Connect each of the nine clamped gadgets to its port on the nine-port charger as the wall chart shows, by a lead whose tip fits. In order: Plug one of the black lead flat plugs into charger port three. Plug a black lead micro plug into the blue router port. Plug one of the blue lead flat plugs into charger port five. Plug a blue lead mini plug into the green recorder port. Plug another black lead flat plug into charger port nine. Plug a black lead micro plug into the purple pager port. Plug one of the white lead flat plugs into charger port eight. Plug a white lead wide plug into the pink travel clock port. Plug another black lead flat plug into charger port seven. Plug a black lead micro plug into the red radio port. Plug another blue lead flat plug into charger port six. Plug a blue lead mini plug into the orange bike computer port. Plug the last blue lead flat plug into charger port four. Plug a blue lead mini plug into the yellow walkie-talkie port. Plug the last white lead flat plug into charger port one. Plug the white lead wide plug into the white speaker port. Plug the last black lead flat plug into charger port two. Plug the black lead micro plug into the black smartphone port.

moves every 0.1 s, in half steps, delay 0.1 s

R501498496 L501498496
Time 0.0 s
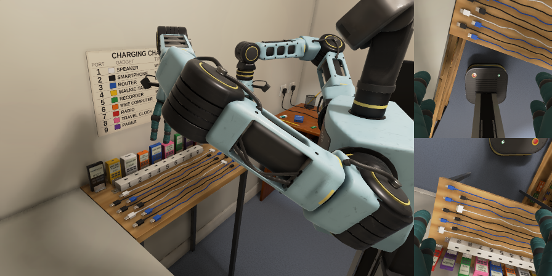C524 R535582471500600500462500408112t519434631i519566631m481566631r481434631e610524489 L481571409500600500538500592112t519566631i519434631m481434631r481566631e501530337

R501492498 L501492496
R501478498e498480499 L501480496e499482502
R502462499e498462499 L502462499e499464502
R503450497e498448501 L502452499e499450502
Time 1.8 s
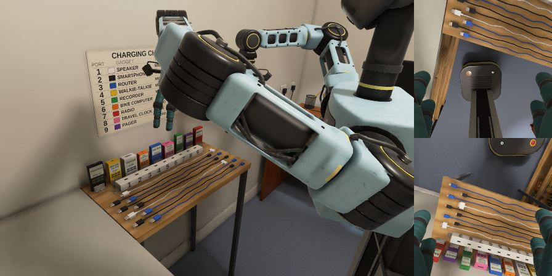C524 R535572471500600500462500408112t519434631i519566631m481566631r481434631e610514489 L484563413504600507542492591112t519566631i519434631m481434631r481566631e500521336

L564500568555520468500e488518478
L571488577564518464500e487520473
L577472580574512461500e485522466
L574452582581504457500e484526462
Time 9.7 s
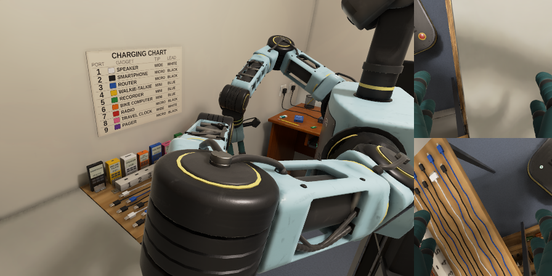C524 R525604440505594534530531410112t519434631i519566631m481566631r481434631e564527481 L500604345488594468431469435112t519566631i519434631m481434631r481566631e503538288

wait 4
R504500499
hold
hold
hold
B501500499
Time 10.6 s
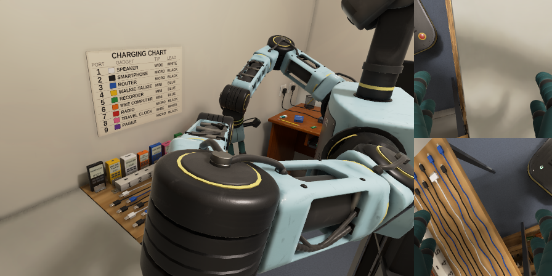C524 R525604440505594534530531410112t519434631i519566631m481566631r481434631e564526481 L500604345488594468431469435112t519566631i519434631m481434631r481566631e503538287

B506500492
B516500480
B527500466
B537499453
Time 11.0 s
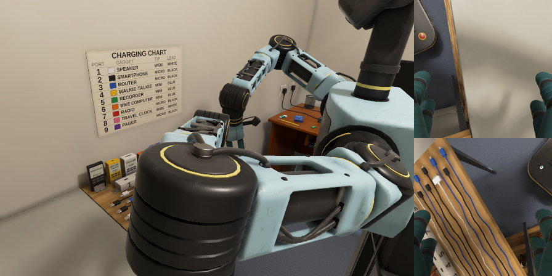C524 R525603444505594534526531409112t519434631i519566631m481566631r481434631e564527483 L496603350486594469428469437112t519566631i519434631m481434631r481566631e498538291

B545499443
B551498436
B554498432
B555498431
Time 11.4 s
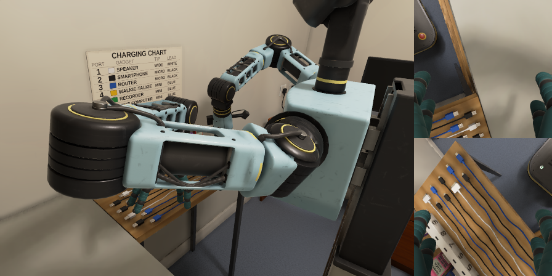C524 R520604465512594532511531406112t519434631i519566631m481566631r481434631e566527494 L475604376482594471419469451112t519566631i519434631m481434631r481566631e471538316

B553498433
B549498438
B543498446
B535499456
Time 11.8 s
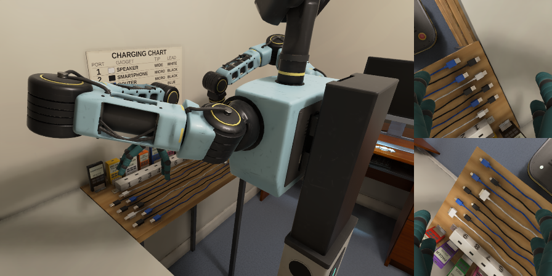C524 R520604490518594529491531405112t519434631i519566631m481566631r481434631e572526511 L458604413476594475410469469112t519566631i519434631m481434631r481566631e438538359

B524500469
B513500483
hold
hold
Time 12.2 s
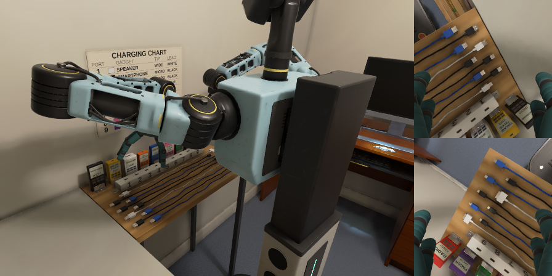C524 R521604497520594528485531406112t519434631i519566631m481566631r481434631e575526515 L455604424475594477409469474112t519566631i519434631m481434631r481566631e432538371

hold
hold
hold
hold
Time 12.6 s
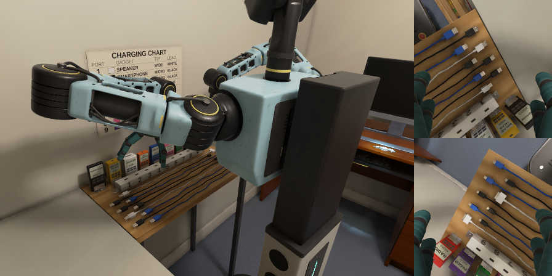C524 R521604497520594528485531406112t519434631i519566631m481566631r481434631e575526515 L455604424475594477409469474112t519566631i519434631m481434631r481566631e432538371

hold
hold
R504504501501498498500t500512500i500488500m500488500r500512500 L497506495494506500500t500488500i500512500m500512500r500488500
R504510507499496496500 L490512491485510500500
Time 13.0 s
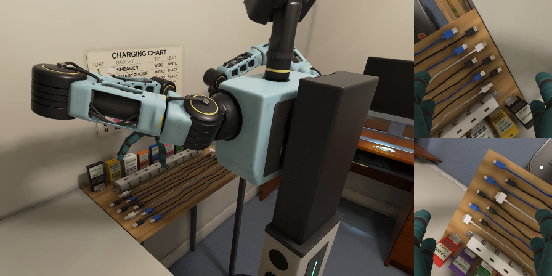C524 R521604497520594528485531406112t519436631i519564631m481564631r481436631e574527515 L455604423474594477408469475112t519564631i519436631m481436631r481564631e431538371

R505512510500496494500t500511500i500489500m500489500r500511500 L484518489480514498500t500489500i500511500m500511500r500489500
R505512510500496494500t500510499i500490499m500490499r500510499 L485518487478514498500t500490499i500510499m500510499r500490499
R507512510502496494500t500511500i500489500m500489500r500511500 L485520485478516498500t500489500i500511500m500511500r500489500
R508514509502494492500t500511500i500489500m500489500r500511500 L487520486477516500500t500489500i500511500m500511500r500489500
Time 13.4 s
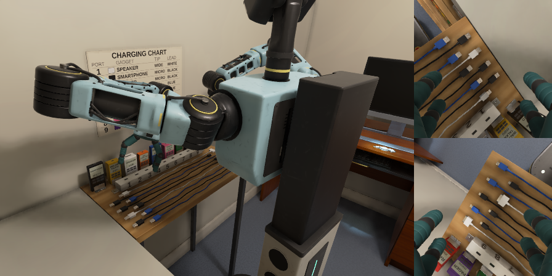C524 R522606498522593528489531406086t519450631i519551631m481551631r481449631e574527515 L452607422474591468407468485086t519550631i519448631m481448631r481551631e431539373

R508514509502494492500t500512500i500489500m500489500r500511500 L487518488479516500500t500488500i500512500m500512500r500488500
R506514508500494494500t500512500i500489500m500489500r500511500 L487518488479516500500t500488500i500511500m500511500r500489500
R505512510500496494500t500512500i500489500m500489500r500511500 L486520490480516498500t500488500i500511500m500511500r500489500
R505512510500496494500t500512500i500488500m500488500r500511500 L487520488480516498500t500488500i500512500m500512500r500488500
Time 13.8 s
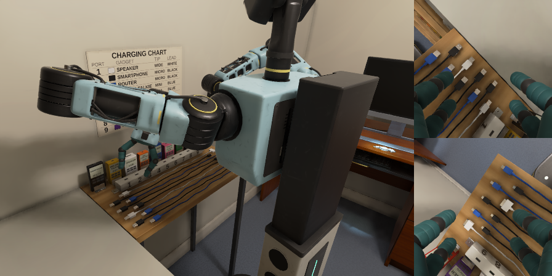C524 R523609500525592530493532406059t519464631i519539631m481539631r481461631e573529515 L449610419470586459406467499058t519536631i519461631m481461631r481539631e431540377

R505514510502494494500t500512500i500488500m500488500r500512500 L487520488477516500500t500488500i500512500m500512500r500488500
R506514508502494494500t500512500i500488500m500488500r500512500 L487520488477516500500t500488500i500512500m500512500r500488500
R506514508502494494500t500512500i500487500m500487500r500513500 L486522490479514500500t500492500i500513500m500513500r500487500
R504514507500496492500t500506500i500487500m500487500r500513500 L486522490480514498500t500494500i500508500m500508500r500494500
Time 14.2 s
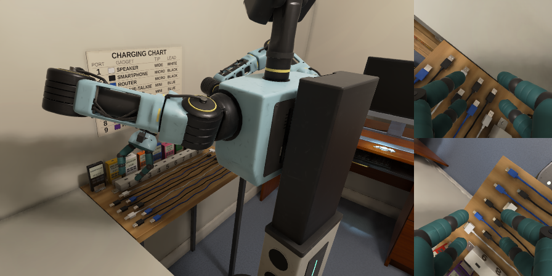C524 R524611502528591531498533406031t519479631i519526632m481526632r481474632e572530515 L446614417467580451406469512031t519522631i519474631m481474631r481526631e431542381

R504514507500496492500t500505500i500494500m500494500r500506500 L488520490480516498500t500496500i500506500m500506500r500494500
R504514507500496494500t500501499i500497499m500497499r500503499 L488522490478516498500t500497499i500504499m500504499r500495499
R506514508502494494500t500506499i500494498m500494498r500506498 L488522490479516500500t500492497i500512496m500511496r500487496
R506514508502494494500t500501500i500497500m500497500r500503500 L490522491479516500500t500499500i500502500m500502500r500498500
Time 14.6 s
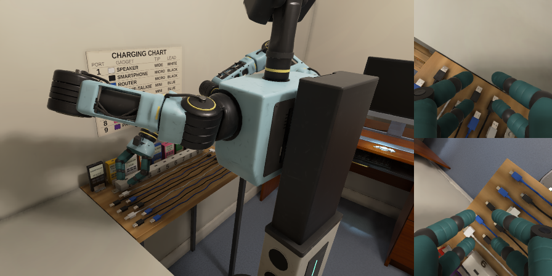C524 R524614504531590532502533406016t519485631i519517631m481517631r481483631e570531515 L444618416463574444407472525018t519516631i519482631m481482631r481518631e431544386

R504514507502494494500i500498500m500498500r500502500 L490522491479516500500t500501501
R505514506500494494500 L490524493480516498500
R505514506500496494500 L490524493480516498500e508510538
R505516506500496492500 L492524493480516498500t500501500r500501500
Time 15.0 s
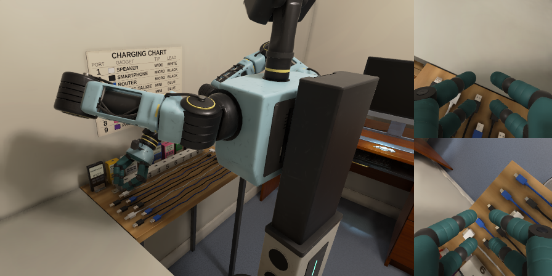C524 R525616505534588533506533406012t519486631i519514631m481514631r481486631e568533516 L441622414458566438410477537015t519516631i519484631m481484631r481516631e431546391

R503516505502494492500 L492524493479516500500
R503516505502494494500 L492526493477516500500
R501516504502494494500 L493526494478516498500
R501516502500496494500 L493528496480516498500
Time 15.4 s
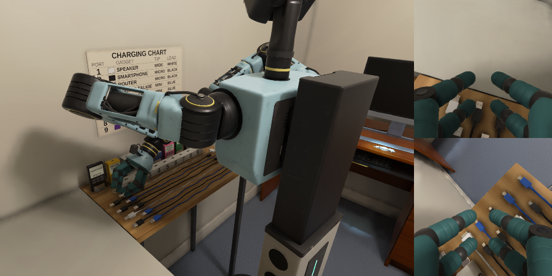C524 R525619506537586535511533406013t519486631i519514631m481514631r481486631e566534515 L439626413452558434414483548016t519517631i519484631m481484631r481517631e433548397

R501516502500496494500 L495528496480516498500
R499516502500496494500 L496528499480516498500
R498516499502494494500 L500528500480516498500
R497516497502494494500 L501528502480516498500
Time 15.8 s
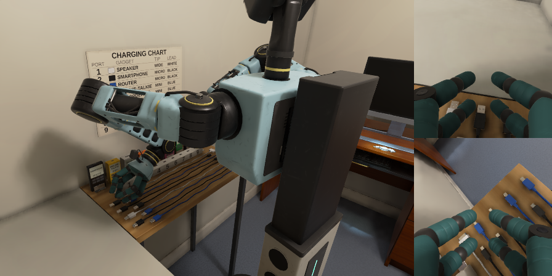C524 R525622507539585536514533407013t519486631i519514631m481514631r481486631e564536515 L438631413446550432419491558016t519517631i519484631m481484631r481517631e435553403

R495516494502494494500 L505528506480516498500
R495514494500494494500 L504526507482514499500
R497508495 L505518506487510501500
hold
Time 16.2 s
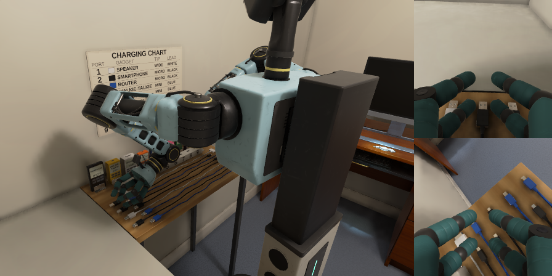C524 R524625506541583537519532407013t519486631i519514631m481514631r481486631e560538514 L438636414441542431424499565016t519517631i519484631m481484631r481517631e438558409

hold
hold
R501500498
L502500501
L507502506500498500500
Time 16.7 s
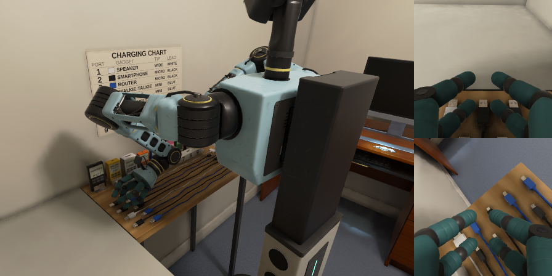C524 R524625506542583538520532407013t519486631i519514631m481514631r481486631e559539514 L438637414439540432425500566016t519517631i519484631m481484631r481517631e439559410

L510506509
R502498499 L510514509
L507522504
L502526501
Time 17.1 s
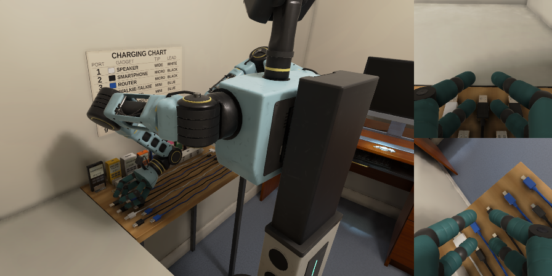C524 R524625506542583538520532407013t519486631i519514631m481514631r481486631e559539514 L440638415440540431425500566016t519517631i519484631m481484631r481517631e440561412

L501526498501500498500
L501518498
L502508499
hold
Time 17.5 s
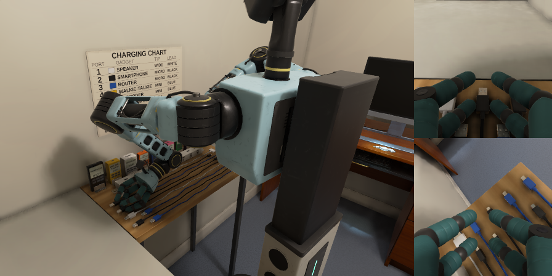C524 R524625506541583538520532407013t519486631i519514631m481514631r481486631e559539514 L440642416440540431424500565016t519517631i519484631m481484631r481517631e441563413

Lm500499500
hold
Lm500508500r500492500
Lm500516494r500485495
Lm500516493
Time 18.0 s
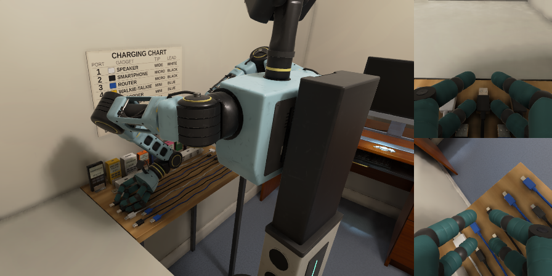C524 R524625506541583538520532407013t519486631i519514631m481514631r481486631e559539514 L440642416440540431424500565016t519517631i519484631m481484631r481517631e441564413

Lm500514493
Lm500513494
hold
hold
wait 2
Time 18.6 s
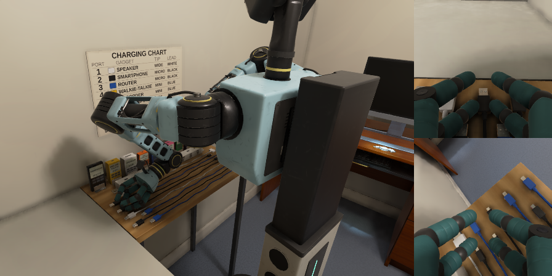C524 R524625506541583537520532407013t519486631i519514631m481514631r481486631e559539514 L440642416440540431424499565016t519517631i519484631m481488630r481515631e441564413

hold
L504494499507496498500
L506480502515490498500
L506470502525482501500m500512495
R501500498501498498500 L506464500530478503500
R497506495502490486500 L509468498535474502500r500486495
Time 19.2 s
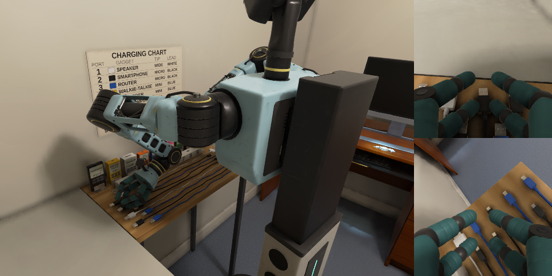C524 R524625506542583537520532407013t519486631i519514631m481514631r481486631e559539514 L440639416443546431421495562016t519517631i519484631m481488630r481515631e439561410

R492512493503482474500 L509470498535474502500
R488518490504476466500e433524464 L508472500535474502500e479464457
R486520490503474461500 L508472500534474504500
R488522492503472461500 L512472503534474504500
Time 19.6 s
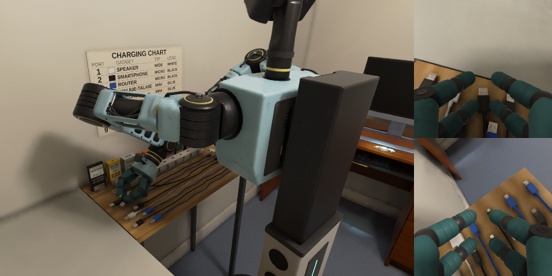C524 R523627506548577542531530410013t519486631i519514631m481514631r481486631e553541511 L442634416453560435413482546016t519517631i519484631m481488630r481515631e434555402

R490522493503472461500 L512472503534474504500
R492522493503472461500 L513474504535474502500
R492524493502470463500 L513474504535476502500
R491524495504470464500 L515476506535476502500
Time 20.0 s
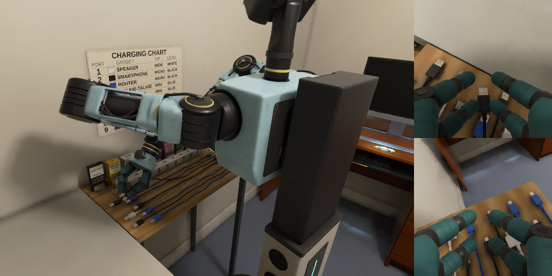C524 R520630505558563552552521417013t519486631i519514631m481514631r481486631e542548503 L444630417461572442408473528016t519517631i519484631m481488630r481515631e432550393

R493526496504470464500 L515478506532476503500
R493526496505472462500 L511486505522482502500
R495524496502474463500
R496516499501482475500
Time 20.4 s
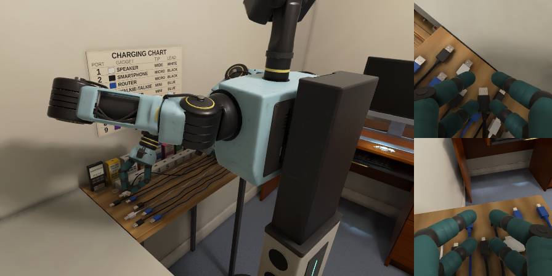C524 R519635504561548563569508428013t519486631i519514631m481514631r481485631e535556496 L446627418468582453406468509016t519517631i519484631m481488630r481515631e430547385

R500508500501490488500
L504498499
hold
hold
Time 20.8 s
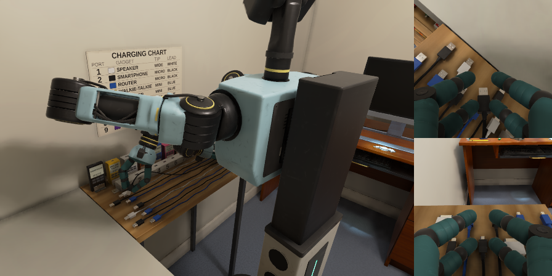C524 R518637504561540568575500434013t519486631i519514631m481514631r481485631e532560492 L446626419468583453406468507016t519517631i519484631m481488630r481515631e430547384

hold
hold
hold
R504500501
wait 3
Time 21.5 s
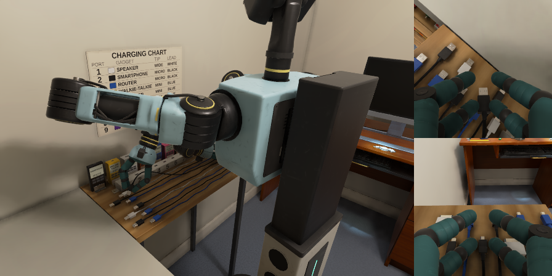C524 R518637504560541569575500434013t519486631i519514631m481514631r481485631e532560492 L446626418468582453406468508016t519517631i519484631m481488630r481515631e430547384

R506514502498496499500
R507526504498494499500
R505534504
R503530503
